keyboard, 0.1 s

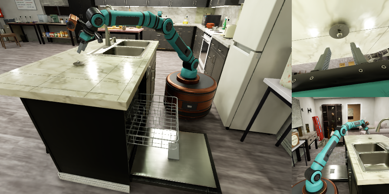R -413 223 937, -56 83 3, -6 0 -100, 51. Camera 1131, 1 52 85, 100 -2 0

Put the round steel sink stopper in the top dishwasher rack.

> a3 f5 x6
